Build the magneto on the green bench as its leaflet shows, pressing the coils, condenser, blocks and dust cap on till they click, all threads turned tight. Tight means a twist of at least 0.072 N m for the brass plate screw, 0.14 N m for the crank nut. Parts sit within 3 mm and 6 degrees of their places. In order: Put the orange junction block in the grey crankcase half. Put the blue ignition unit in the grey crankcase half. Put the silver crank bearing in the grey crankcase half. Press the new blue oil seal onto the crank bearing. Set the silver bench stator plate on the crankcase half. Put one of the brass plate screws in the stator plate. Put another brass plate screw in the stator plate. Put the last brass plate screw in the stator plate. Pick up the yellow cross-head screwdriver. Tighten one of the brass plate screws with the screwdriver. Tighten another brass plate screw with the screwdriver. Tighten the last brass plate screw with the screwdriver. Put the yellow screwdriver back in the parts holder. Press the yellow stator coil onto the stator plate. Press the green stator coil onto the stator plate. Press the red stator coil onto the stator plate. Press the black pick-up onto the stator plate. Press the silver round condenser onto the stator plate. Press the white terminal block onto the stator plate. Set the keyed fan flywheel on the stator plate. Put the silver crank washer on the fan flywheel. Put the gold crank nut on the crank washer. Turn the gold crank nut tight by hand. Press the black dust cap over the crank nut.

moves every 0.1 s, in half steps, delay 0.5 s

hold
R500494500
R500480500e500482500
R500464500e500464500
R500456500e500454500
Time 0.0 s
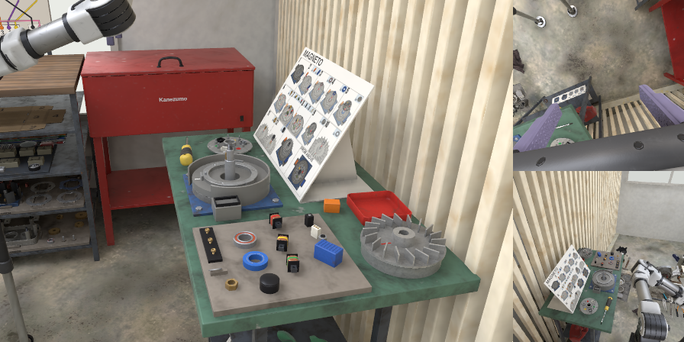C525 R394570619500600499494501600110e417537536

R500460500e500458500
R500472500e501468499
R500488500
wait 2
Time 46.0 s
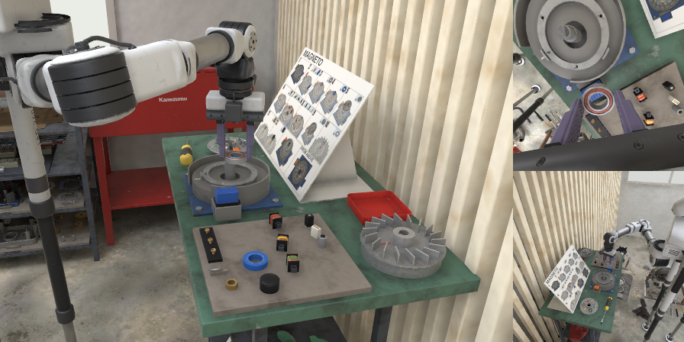C525 R489598480500600499600500492044e454539400

R500506506
hold
hold
R501508499
R501520499
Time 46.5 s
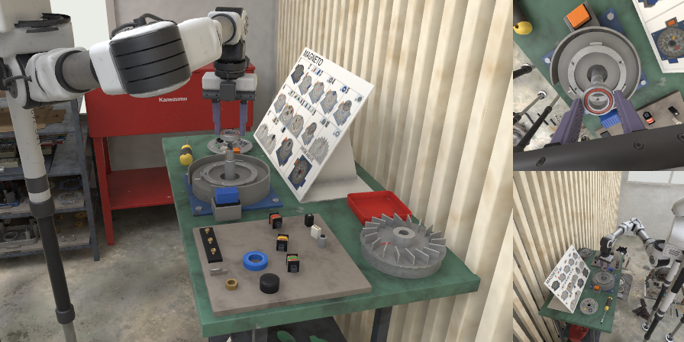C525 R486597498500600499600500492044e465536411

R500532500
R500538500
R500538500
R500532500
R500524500
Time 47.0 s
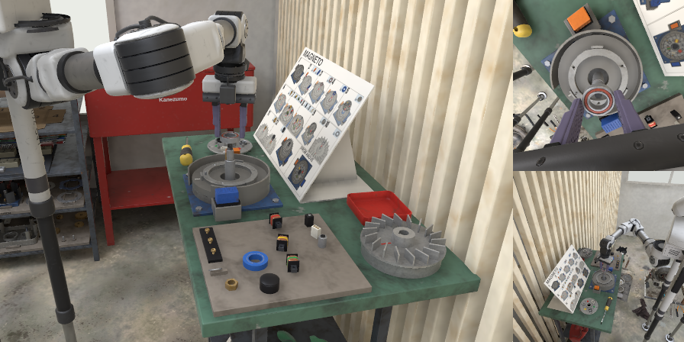C525 R486599498500600499600500492044e465537411

R500520500
R499528499
R500538500
R500542500
R500540500
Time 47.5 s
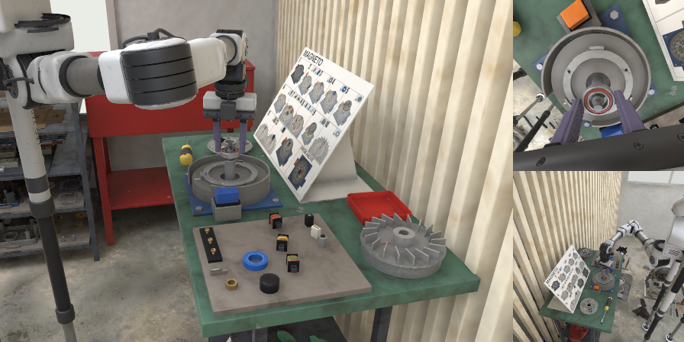C525 R486608499500600499600500492044e466541411

R500534500
R500526500e503522500
R500516500e500516497
R500510500
R500504500
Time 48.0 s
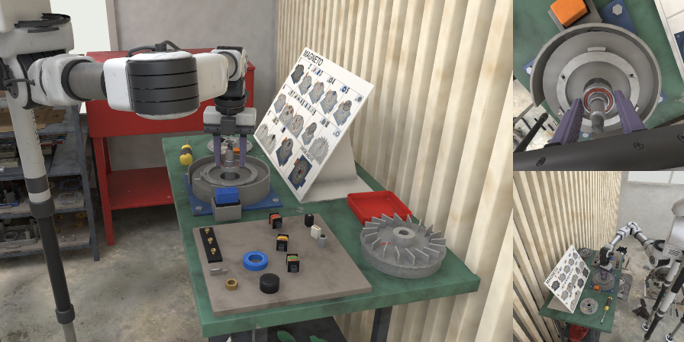C525 R486618499500600499600500492044e468546411

hold
hold
R500500500500500500510
R500500500500500500508
hold
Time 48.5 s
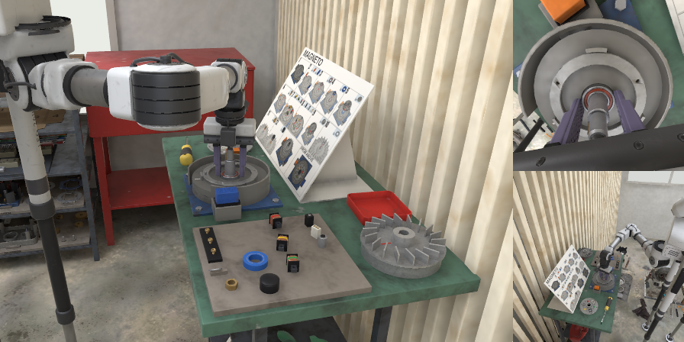C525 R486622499500600499600500492044e468549411

hold
hold
hold
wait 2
R500488500
R499474496
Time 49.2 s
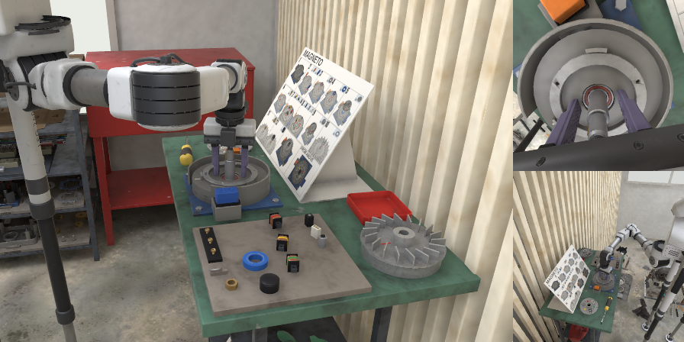C525 R486622499500600499600500492052e468549411

R498460474
R498454448
R496462419
R494476402
R499490392
R503498391
R509502391
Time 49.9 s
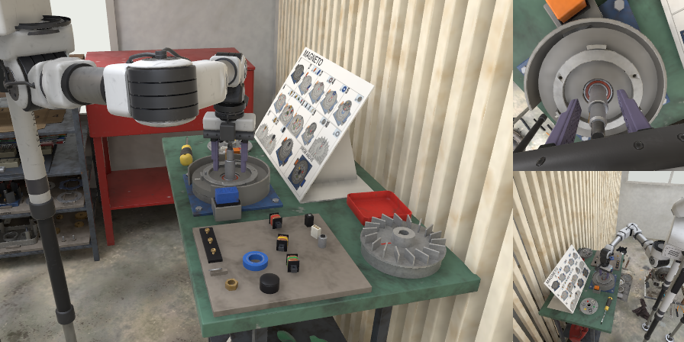C525 R486616495500600499600500492052e463545407

R514506392
R518512393
R525514395
R531518398
R535520399
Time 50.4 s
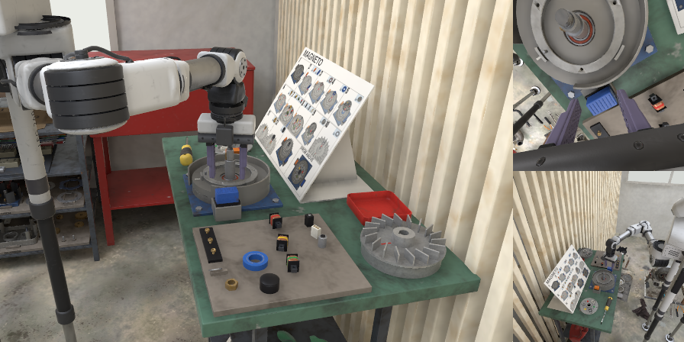C525 R486612469500600500600500492052e439544390

R538524405e475524491
R538528411
R530530432
R520528457
R509518481
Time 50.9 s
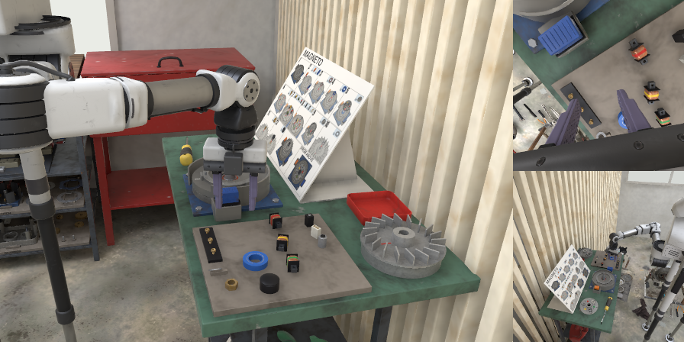C525 R492615442499600500600501492052e423548383

hold
hold
hold
hold
R500514503
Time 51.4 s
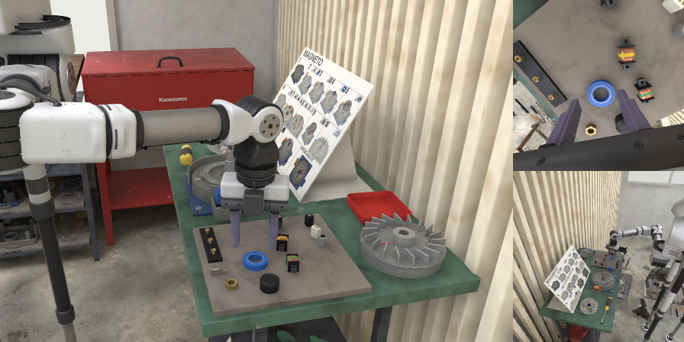C525 R500622424499600500600501492052e421553382

R500528506
R500530503
R501520501
R500512500
R500508500
hold
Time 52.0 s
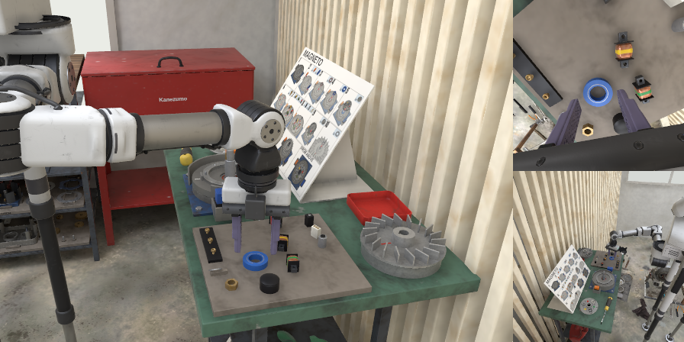C525 R500624424499600500600501492052e421554382

hold
R500500500500500500460
R500500500500500500460
R500500500500500500460
hold
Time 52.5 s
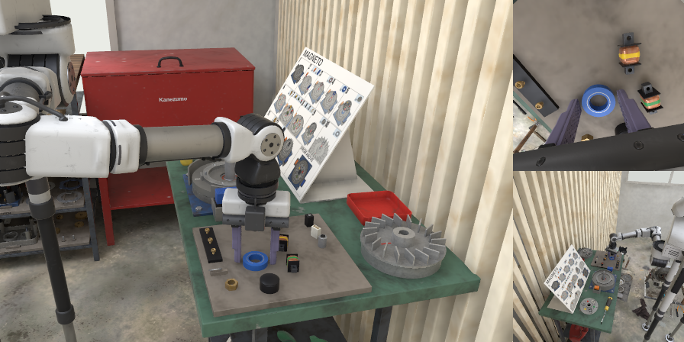C525 R500628425499600500600501492052e422556382

hold
R500500500500500500490
R500500500500500500490
R500500500500500500490
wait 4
R500486500
R498470504
R496450520
R493438542
R489434567
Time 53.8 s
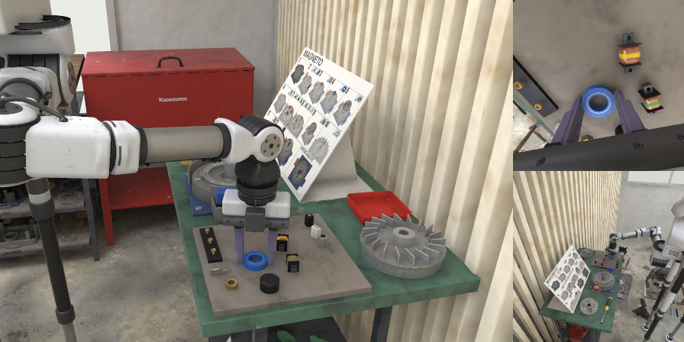C525 R500629425499600500600501492043e422556382

R485442587
R482450598
R482456601
R480460603
R482464604
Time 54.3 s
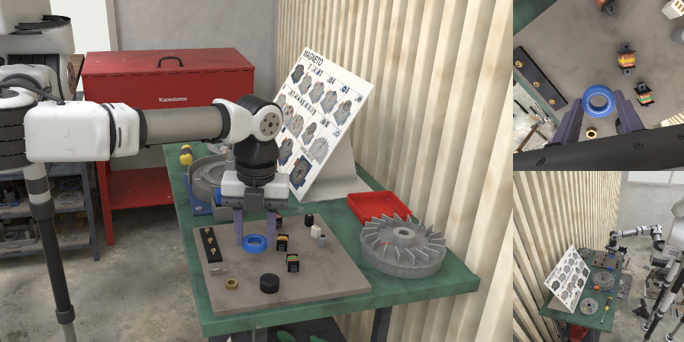C525 R499617431500600499600500492043e424549383

R482468604
R482470607
R482472607
R480476608
R480482605
